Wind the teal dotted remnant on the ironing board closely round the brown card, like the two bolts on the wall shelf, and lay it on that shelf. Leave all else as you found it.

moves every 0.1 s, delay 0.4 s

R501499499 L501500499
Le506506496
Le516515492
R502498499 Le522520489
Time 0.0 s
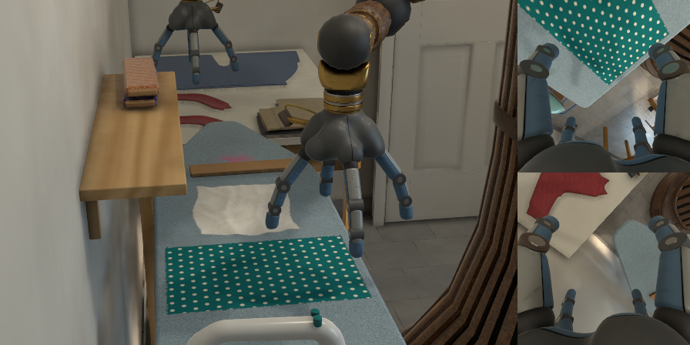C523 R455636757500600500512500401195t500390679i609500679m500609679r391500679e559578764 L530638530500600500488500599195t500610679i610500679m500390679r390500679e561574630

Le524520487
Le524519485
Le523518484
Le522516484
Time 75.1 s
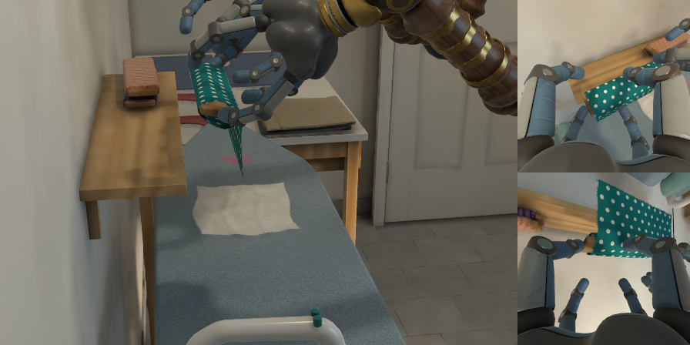C523 R480578564430553451510439421100t500440679i560500678m500560679r440500679e599593656 L486578521421553530490439579101t500560679i560500679m500440679r440500678e621595541

R494492496499499502500 L491492501500501503500
R485487494499499504500 L482487499500500504500m497509499
R474483493498500506500 L472483498500500506500
R466483492498500507500 L465483497500501508500
R461488491498499508500t500506500 L460488497500500508500m497509499
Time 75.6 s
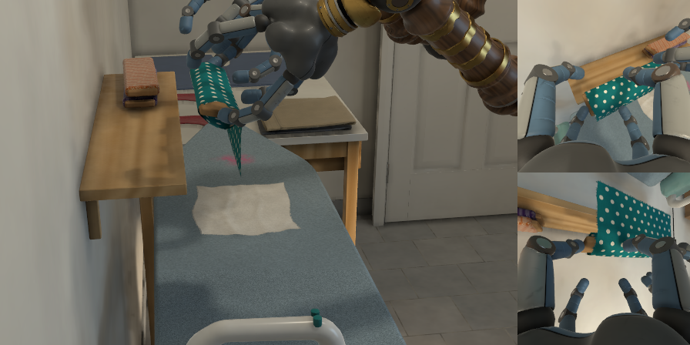C523 R479577564430552451510439421100t500440678i560500678m500560679r440500679e598592656 L485577521420552531491439579101t500560679i560500679m499440679r440500678e619595541

R461493492498499508500 L459494497500500507500
R463497493498500506500 L461498498500500506500
R468499494498500505500t500507499 L466499499500500506500m497510499
R475500495 L473500500
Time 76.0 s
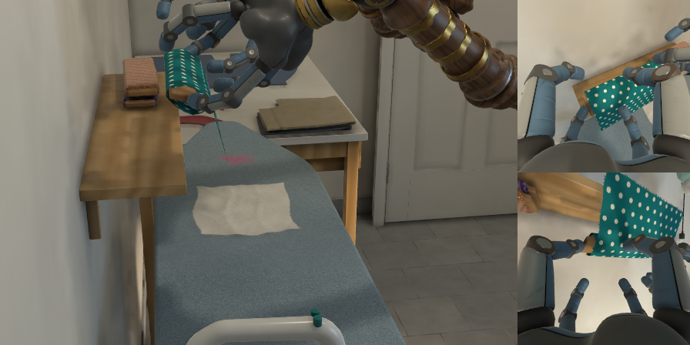C523 R466571561426545451516440421100t500440678i560500678m500560679r440500679e588587655 L472571518416545530497440580101t500560679i560500679m500440679r440500678e609590541

R481501495498499502500 L478501500501500502500
R484501496 L482502501
R488501496 L486501502
R495500497
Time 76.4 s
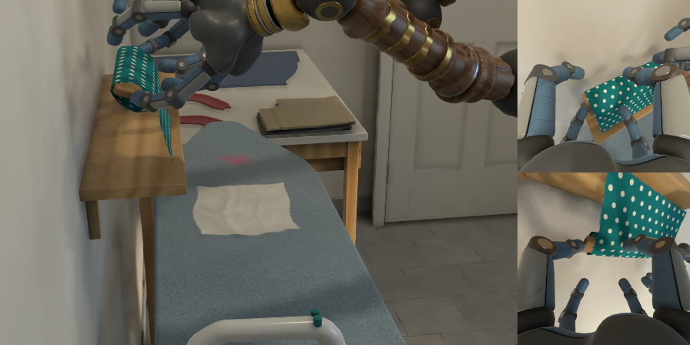C523 R449571559422539450520441422100t500440679i560500678m500560679r440500679e580581654 L455570516413538530501441580101t500560679i560500679m500440679r440500678e600585541

L499499504
Lm497509498
hold
L500499504
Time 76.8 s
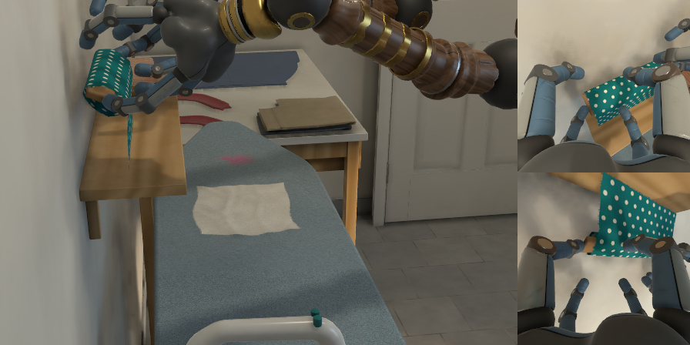C523 R442572558422538450521441422100t500440679i560500678m500560679r440500679e576579653 L448571515412537530502440580100t500560679i560500679m500440679r440500678e596582541

hold
hold
hold
hold
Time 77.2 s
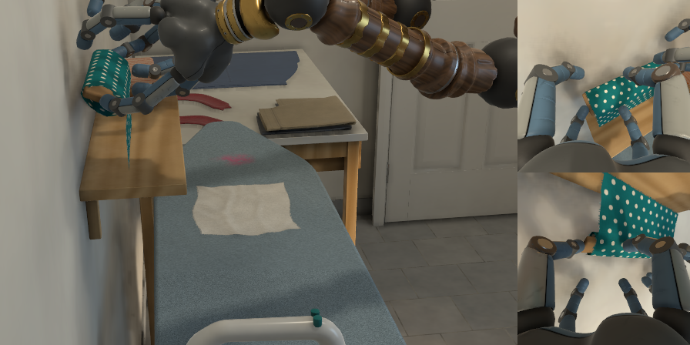C523 R442572558422538450521441422100t500440679i560500678m500560679r440500679e576579653 L448571515412537529501440580100t500560679i560500679m500441679r440500678e596583541

Rt500506499 Lm497508499
hold
R503502498 L501502504m497507499
R504508498 L502508504
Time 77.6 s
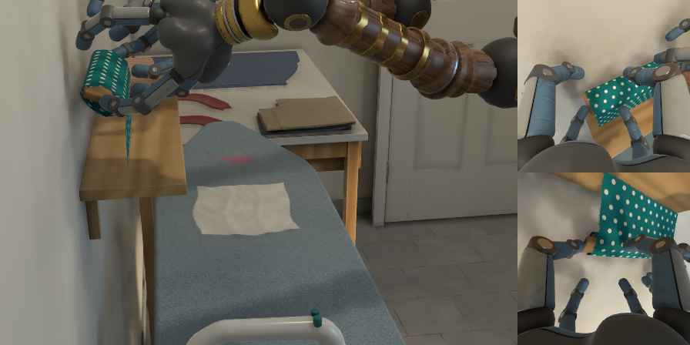C523 R442572558422538450521441422100t500440679i560500678m500560679r440500679e576579653 L448571515412537529501440580100t500560679i560500679m500441679r440500678e596583541

R507513498499500498500 L504514504501501499500
R510515498500500496500 L507516505501501496500
R512516499500499494500 L510517505502501494500
R512517499500499492500 L511517506502501492500
R513518499500499490500 L511517506502500490500
